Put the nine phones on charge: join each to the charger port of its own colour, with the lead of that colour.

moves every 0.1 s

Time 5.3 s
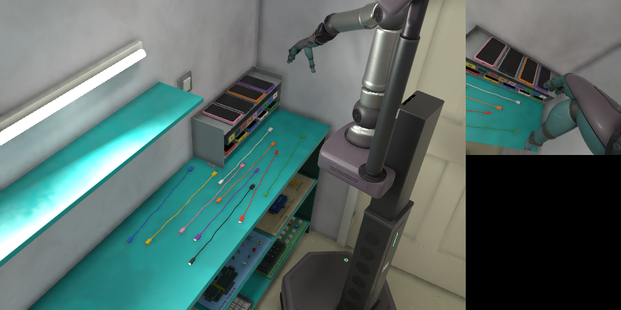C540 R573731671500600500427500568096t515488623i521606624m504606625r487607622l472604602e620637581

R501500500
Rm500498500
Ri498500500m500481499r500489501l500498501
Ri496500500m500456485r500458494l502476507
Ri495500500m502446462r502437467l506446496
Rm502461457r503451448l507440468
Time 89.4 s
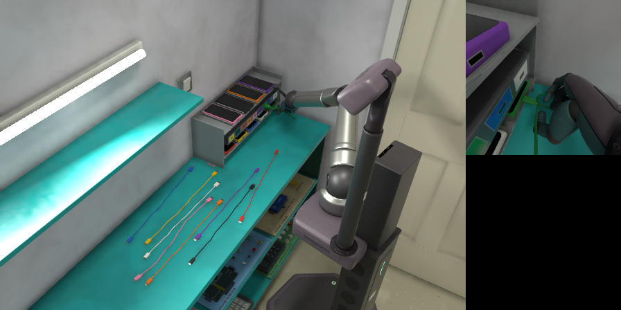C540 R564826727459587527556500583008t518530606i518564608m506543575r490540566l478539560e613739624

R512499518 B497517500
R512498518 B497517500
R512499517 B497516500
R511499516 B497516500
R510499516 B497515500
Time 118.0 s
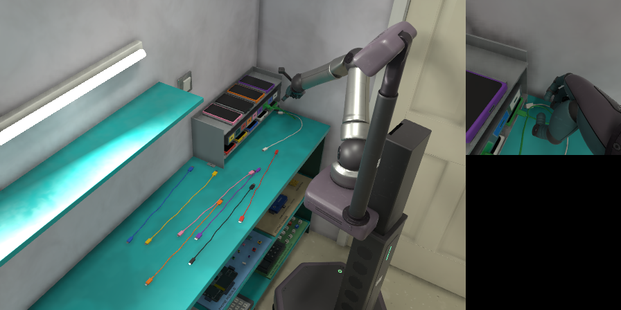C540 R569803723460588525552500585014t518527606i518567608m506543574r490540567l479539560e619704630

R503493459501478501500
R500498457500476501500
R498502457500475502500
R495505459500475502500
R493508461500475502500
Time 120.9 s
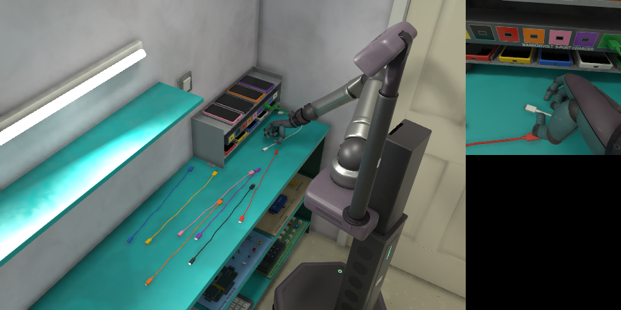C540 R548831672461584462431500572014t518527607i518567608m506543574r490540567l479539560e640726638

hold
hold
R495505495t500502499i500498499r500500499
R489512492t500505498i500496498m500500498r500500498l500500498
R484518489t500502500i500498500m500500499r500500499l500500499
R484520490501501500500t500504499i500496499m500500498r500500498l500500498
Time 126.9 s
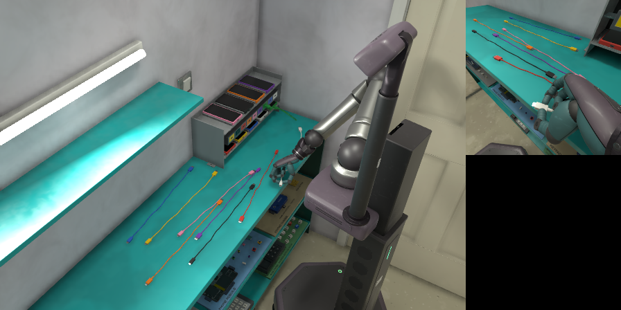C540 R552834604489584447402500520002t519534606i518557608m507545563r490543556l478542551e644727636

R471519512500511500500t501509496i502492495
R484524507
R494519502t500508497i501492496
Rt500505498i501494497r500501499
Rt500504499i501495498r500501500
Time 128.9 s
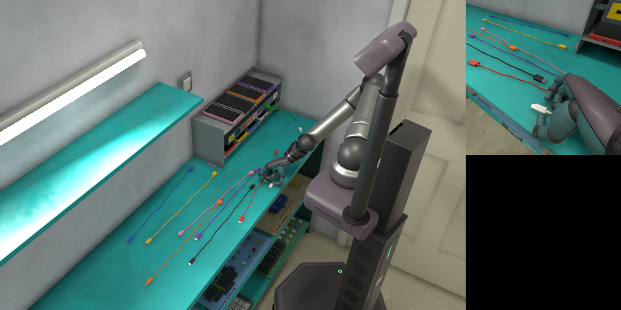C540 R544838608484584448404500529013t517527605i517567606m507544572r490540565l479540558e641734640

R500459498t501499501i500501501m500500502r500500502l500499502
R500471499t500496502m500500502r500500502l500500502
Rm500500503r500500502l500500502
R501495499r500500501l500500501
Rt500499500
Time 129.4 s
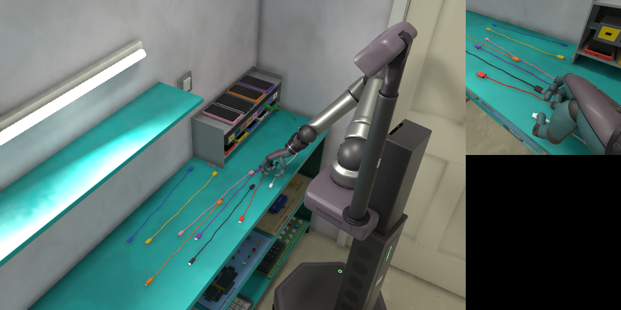C540 R544828608484584448404500529014t517527606i517567607m507543574r490540566l479539559e641723636

hold
R501499501501501501500
R504494508501508500500
R508487516501515500500
R512482522501521500500
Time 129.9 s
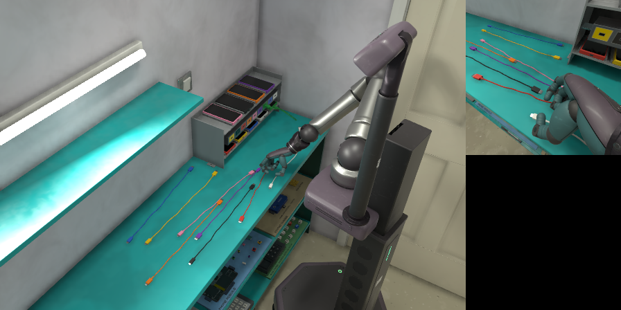C540 R545826610481584450406500535014t517526606i517568607m507543574r490540566l478539559e644722634

R513480524501524500500
R513480525501525500500
R513479525501525500500
R513479526501525499500
R513479526501525499500
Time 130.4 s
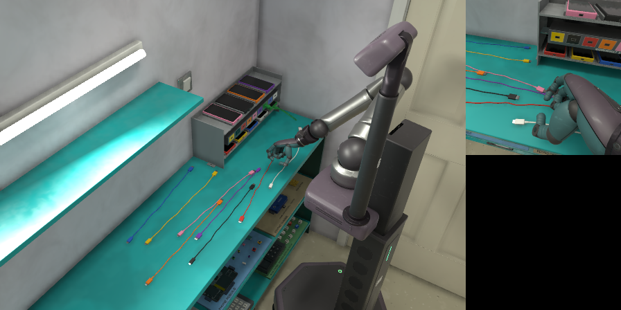C540 R550818620466585460423499564014t517526606i517568607m507543574r490540566l478539559e657719624

R513480525500525499500e522492477
R513480526501525500500e520494478
R513480526500525500500e518495479
R513481526501525500500
R512483526500525499500
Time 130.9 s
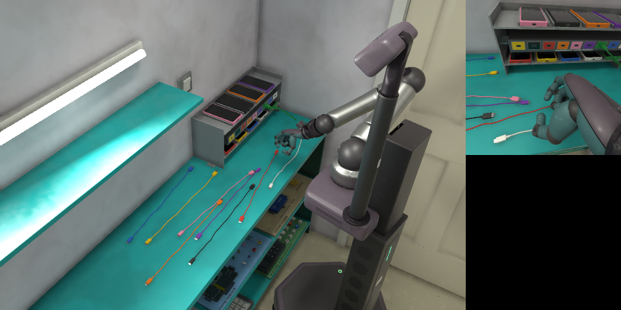C540 R555810632455585474450500586014t517526606i517568607m507543574r490540566l478539559e665715615

R513485526501525499500
R512487527501525499500
R512488526501524499500
R512490527500525499500
R512492527500525499500
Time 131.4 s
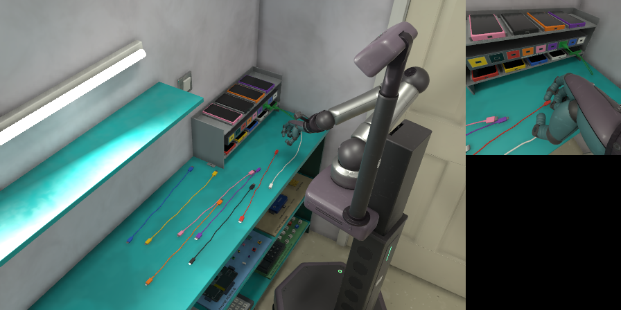C540 R559805643450586491482500598014t517526606i517568607m507543574r490540566l478539559e665713612

R512494526500525499500e493501508
R512496526500525499500
R512498525500525499500
R512500526500525499500
R511502526500525499500
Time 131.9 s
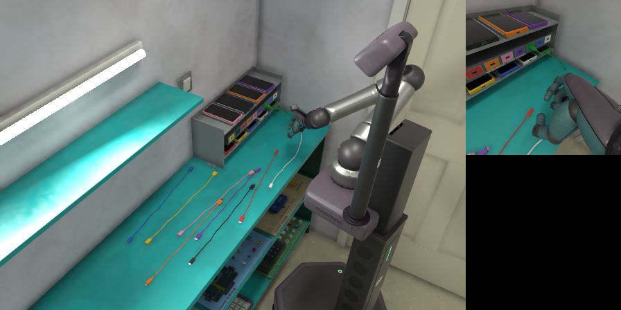C540 R565803654451587508516500599014t517526606i517568607m507543575r490540566l478539559e662713616

R511504526500525499500e482507520
R511506525500524499500e481509521
R511508525500525499500e481511522
R511510525500525499500e479512523
R511512525499525498500e478513523
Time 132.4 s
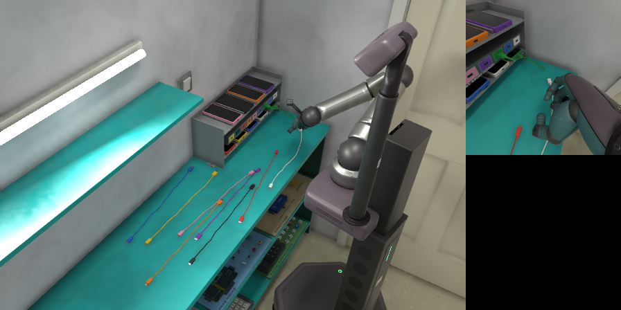C540 R569806665457587524549500587014t517526606i517568607m507543575r490540566l478539559e655716624

R511513526499525499500e478515523
R511515526499525499500e478517523
R512516526500525499500
R511517525500523499500
R508512518500517499500
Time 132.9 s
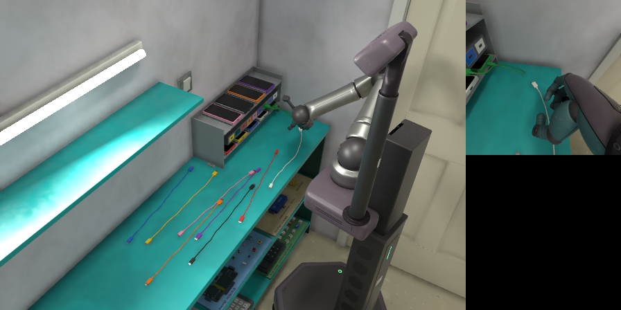C540 R574812677469588535575500566014t517526606i517568607m507543575r490540566l478539559e646723633

hold
hold
hold
hold
R504508509500508500500
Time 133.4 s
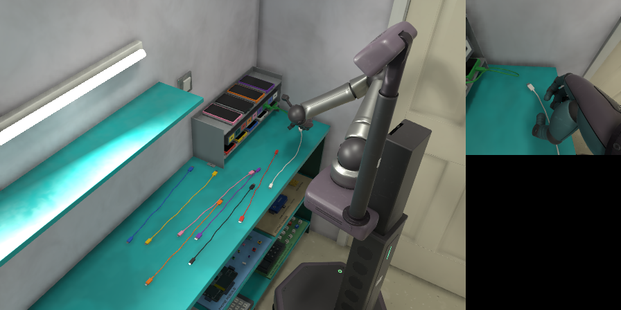C540 R576814679472588538581500559014t517526606i517568607m507543575r490540566l478539559e644724635

R509516519499516500500
R513523528499523499500e483526517
R514525531498525499500e482529517
R514525531499526499500e480532517
R514525531499526499500
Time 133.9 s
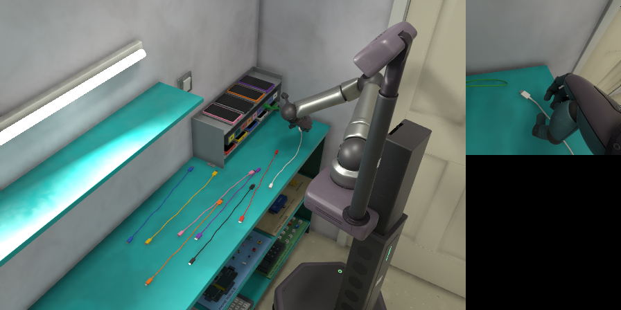C540 R581823691485589543595500532014t517526606i517568607m507543575r490540566l478539559e638733641

R514525531499526500500
R514524530499524500500
R510517521499517500500
hold
R503502503500504500500
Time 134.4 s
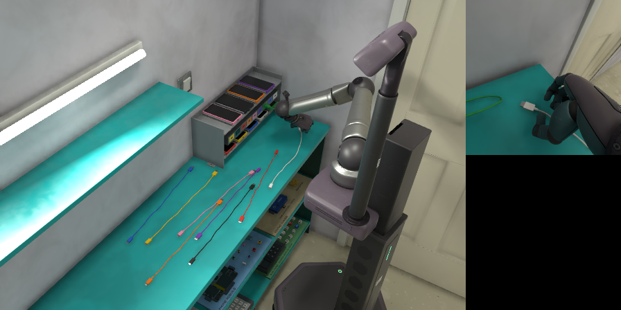C540 R586831700497590544600500507014t517526606i517568607m507543575r490540566l478539559e632743645

hold
hold
hold
R501505506
R502511513
R504517518500499500500
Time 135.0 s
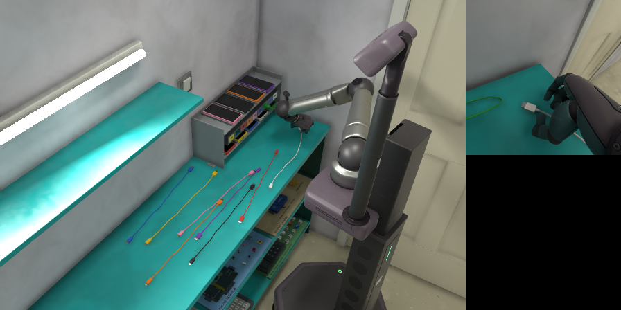C540 R586832702497590544600500506014t517526606i517568607m507543575r490540566l478539559e631744646

R504519518
R503520513
R502518507
R501516503
R500512500
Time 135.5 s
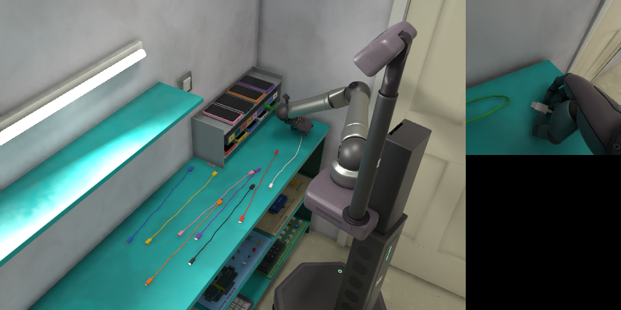C540 R587840707497590544600501507014t517526606i517568607m507543575r490540566l478539559e629749647

R500507499
hold
R500502499
Rt500504501i500496501
hold
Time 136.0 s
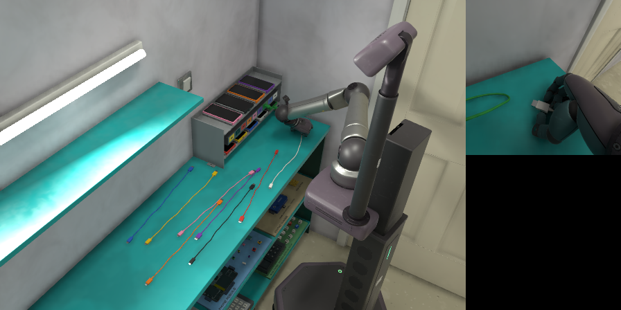C540 R587841708497590544600500507012t518528606i518566607m507543575r490540566l478539559e628750647

Ri500496500
Rt499503500i500495500
hold
Rt499502500i500496500
R501502498t500502500i501496500
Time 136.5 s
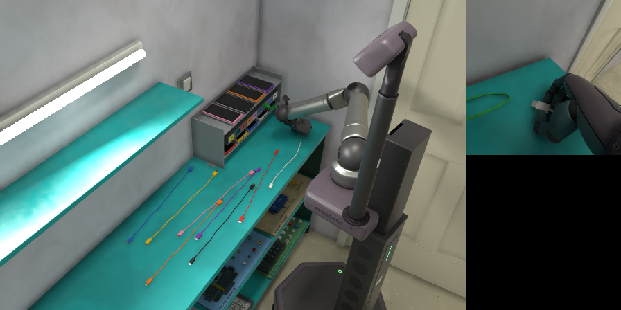C540 R587841708497590544600500507006t518531606i518560607m507543574r490540566l478539559e628750647

Rt499500500i500500501
Rt500504498i501496498m500500498r500500499l501500499
Rt500509495i501492495m500500497r500500497l501500497
Rt501513494i502489494m500500497
R500497498m500500497r500500497l501500497
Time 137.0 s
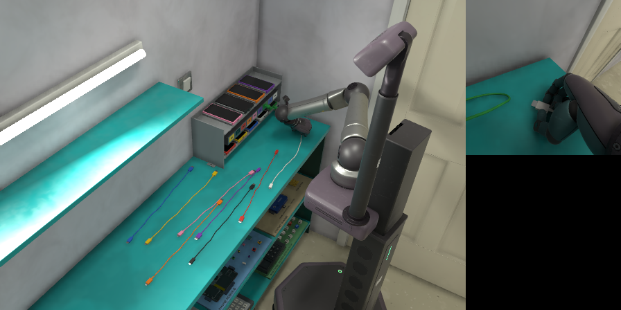C540 R587841708497590544600500507004t519533606i519560607m507543571r490540563l479539557e628750647

R500491498t501513494i503487494m500500497r500500497e504498499
R500478500m500500497r500500497l501500498
R499466502501499500500t500508496i500490495m500500497r500500497l500500498
R496460505501493500500t500505498i495494497m500500497r500500497l500500498
R493462508500486500500t501505498m500500497l500501498
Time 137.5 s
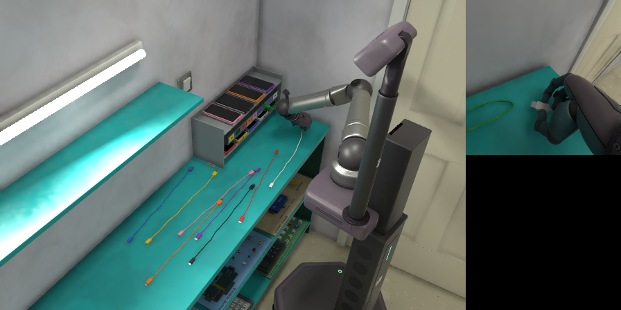C540 R586832708495590544599500510004t518533606i519560608m507544566r490540559l479539553e630746646

R493465510500480499500m500500497r500501498l500501498
R494465511500477500500t501505497r500501498
R496463510500475500500m500501498l500501499e523474487
R499460509500475500500
R499461508501475500500m500501499r500501499l500501499
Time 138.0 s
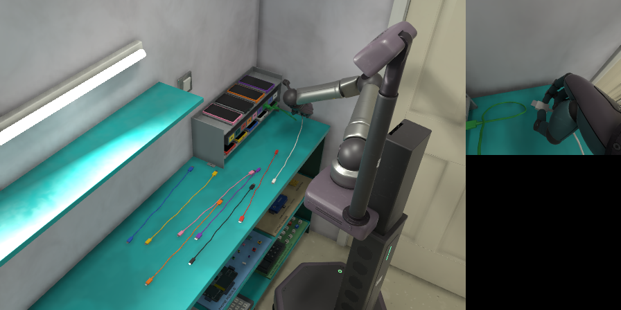C540 R584817713482590540591500541004t519533606i518560608m507545563r490540557l478541551e637735642

R498464508501476500500
R493471510501475500500
R488477513500475500500r499502499l500501500
R481485517500475500500e509499496
R475491520500476500500e503506501
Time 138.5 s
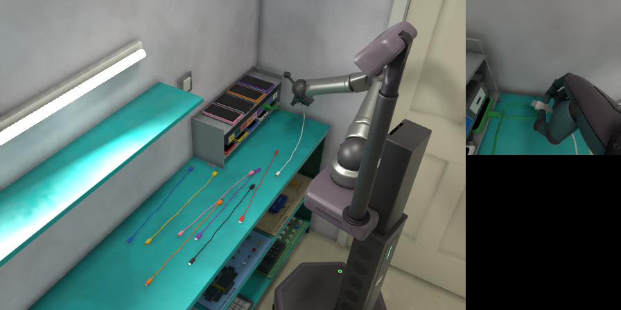C540 R579807718470590532572500569005t519533606i518560608m507545563r490543556l478542551e645727636

R471497521500476500500
R468501522501477501500i502493496
R468504521501483501500t500507497i502491495
R470506519t500508496i502490494
R478505512t500510495i501489493
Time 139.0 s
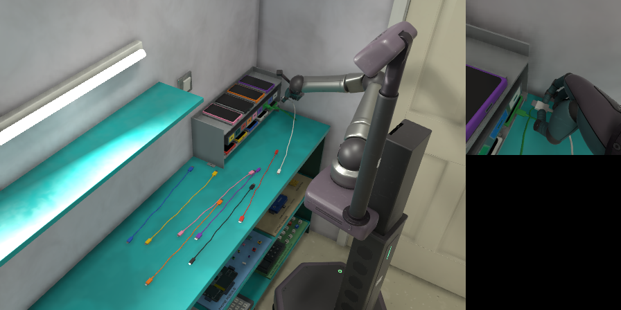C540 R567809727463590523553500585004t519533606i518559608m507545563r490543556l478542551e641732639

R488504506t500506497i501493496
Rt500505498i501494497
hold
hold
hold
R494499502502498499500
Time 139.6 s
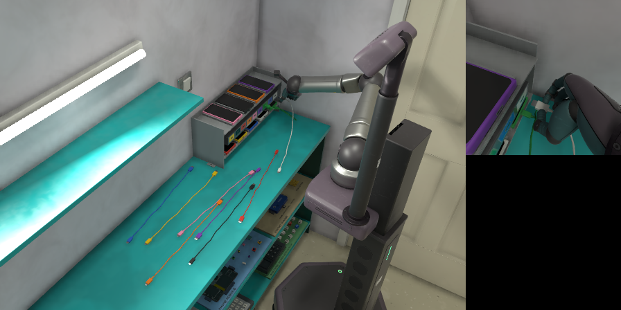C540 R565810728462590524553500585005t519533607i518559608m507545563r490543556l478542551e639734641

R490498506504496498500
R488499507
R490499506502497498500
R493499503e494507504
R494499502e495505503
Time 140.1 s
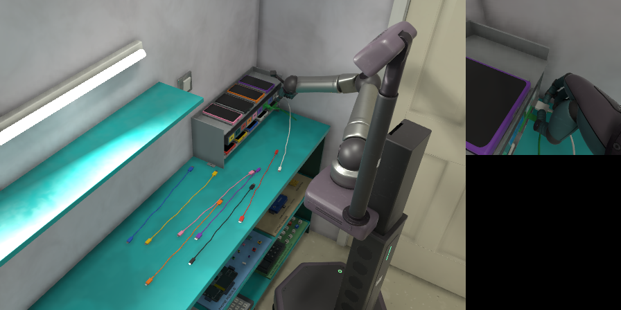C540 R561809730464590525549496587005t519533607i518559608m507545563r490543556l478542551e635735642

R495499502501501500500
R494498501
Rt500506497i501493496
Rt501507496i502492495
Rt501508496i502490495
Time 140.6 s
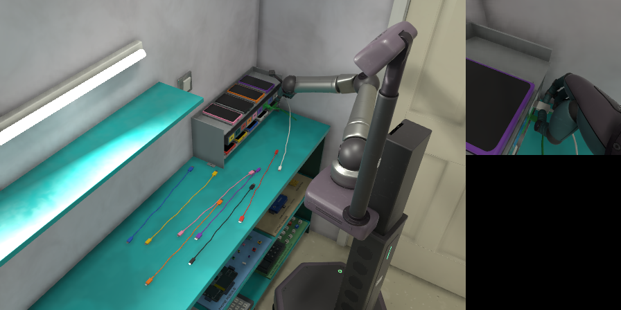C540 R560809731464590526550495586004t517533606i518559608m507545563r490543556l478542551e634736643

Rt501510495i502489494
R497499499500500500500t502511494i502488493
Rt502513493i503487492
hold
Rt502512494
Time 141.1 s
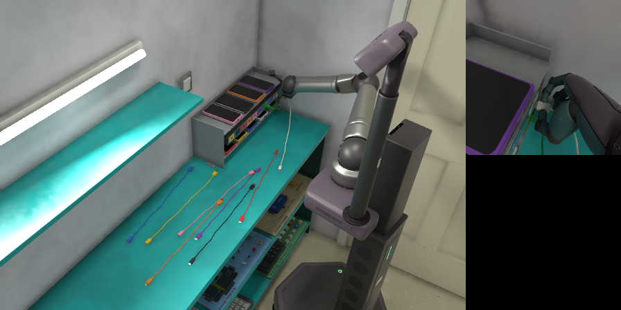C540 R560810732464590526551495586004t517534606i523559608m507545563r490543556l478542551e634736643

Ri499486492
hold
R497498498
hold
hold
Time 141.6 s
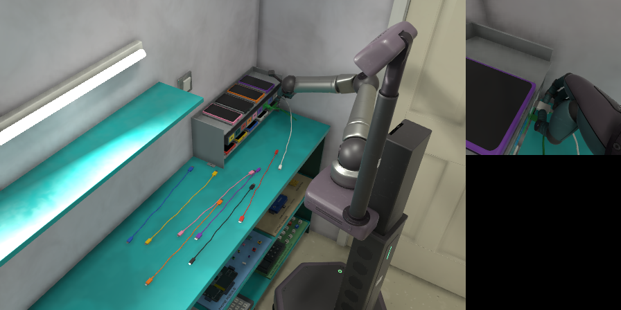C540 R560809731464590526550495586004t518533606i518559608m507545563r490543556l478542551e634736643

hold
R497499499497502502500t503520488i504480486r500500501
R496499499495504504500t504526482i506475480
R493499500495505504500t504527482
R491498500497504503500t505528481i506473479r500500499
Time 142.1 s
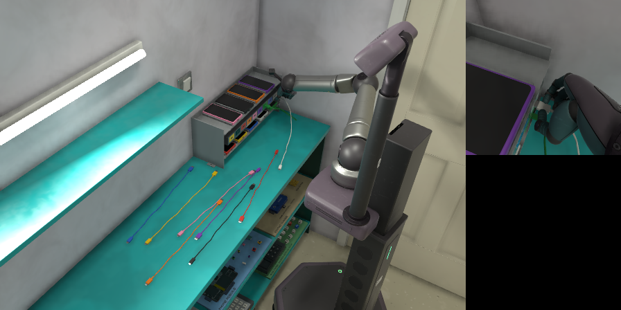C540 R559810731462590523554501584004t517533607i518559608m507545563r490543557l478542551e633736643

R491498501t505528480
R492497501500501501500
hold
R494497500
R494497500
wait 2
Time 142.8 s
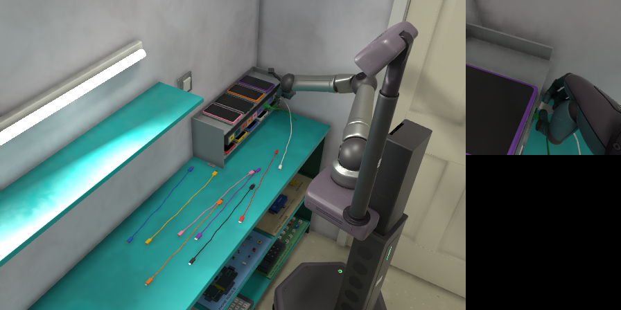C540 R559810731462589524555501583003t516534606i518560608m507545563r490543556l478542551e632737644

R496497500501495498500
R497496501501491496500
R495496502501492495500
R492496502500495497500
R491496502497499501500
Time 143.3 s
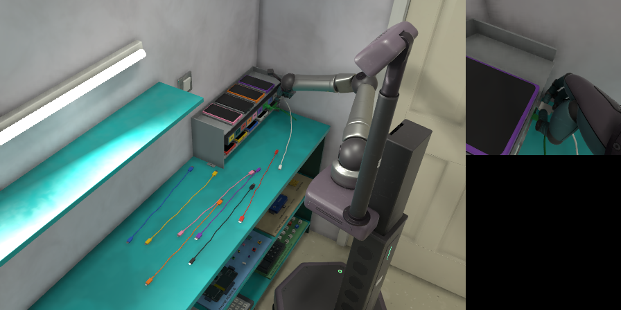C540 R559810731465591522549499587003t516534606i518560608m507545563r490543556l478542551e632736644

R491496502495499504500
R491496502495499504500
R492497502498499502500
R492497501505499497500
R492498500511500493500
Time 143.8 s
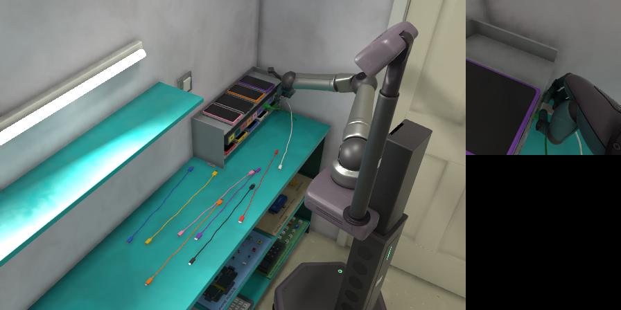C540 R558810732463591520549501587003t516534606i518560608m507545563r490543556l478542551e632737644

R493497499511499493500
R493498500507499496500
R494497500500499501500
R494497500495500504500
hold
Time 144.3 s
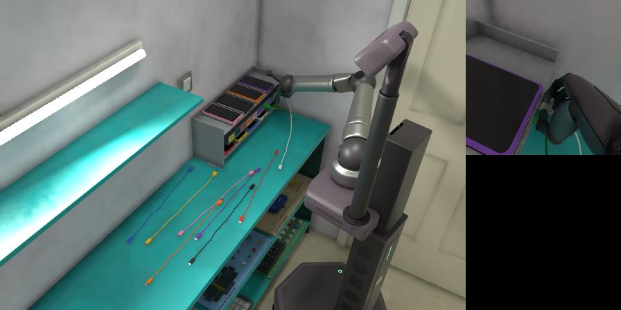C540 R558810732466591524549495587003t516534606i518560608m507545563r490543556l478542551e630735644

R494497500
hold
R494497500499499501500
hold
hold
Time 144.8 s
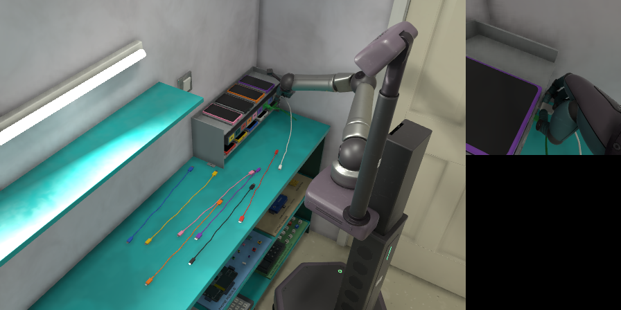C540 R558810732465591522549498587003t515534606i518560608m507545563r490543556l478542551e631735644

hold
R497497499501499500500
R499498498
R497498499501499499500
R494497500500501500500
R493497500497501502500
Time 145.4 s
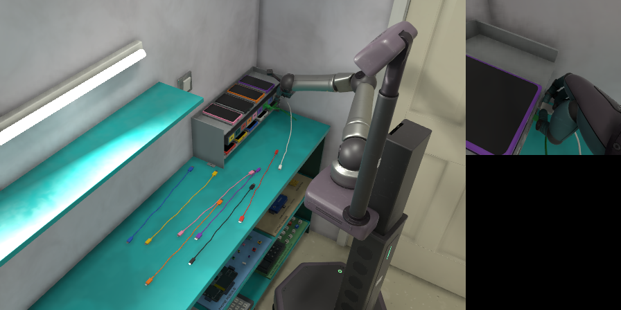C540 R558810732465591523549497587003t516535606i518560608m507545563r490543556l478542551e631735644

R493497500494501504500
hold
R494497500497499502500
R494498500505499497500e496501501
R494498499511499493500
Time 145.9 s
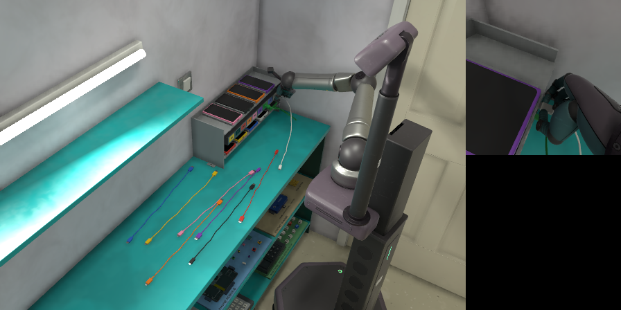C540 R558810732463591520550501587003t515534606i518560608m507545563r490543556l478542551e631736644

R494498499512499493500
R494497500507499496500
R494497500500497501500
R495497501495494504500
R495497501493494505500
